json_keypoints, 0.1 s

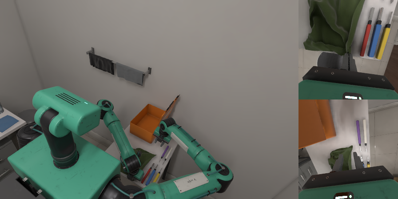R 585 -144 137, 6 16 -99, 2 -99 -16, 33. L 350 -113 35, 20 1 -98, 1 -100 0, 2. Base. Camera -135 -372 1063, 72 34 -61, 49 -86 10
{"right": {"points": [577.7, -163.6, 255.5, 584.2, -118.2, 141.4, 585.2, -170.6, 133.0]}, "left": {"points": [325.9, -114.0, 153.0, 350.3, -124.3, 35.4, 350.0, -102.4, 35.5]}, "base": [0.0, 0.0, 0.000]}

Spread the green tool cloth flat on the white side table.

{"right": {"points": [571.6, -120.0, 253.7, 575.3, -83.9, 136.4, 576.1, -135.4, 132.0]}, "left": {"points": [325.7, -114.3, 153.1, 350.1, -123.7, 35.6, 349.8, -103.7, 35.6]}, "base": [0.0, -0.1, 0.000]}
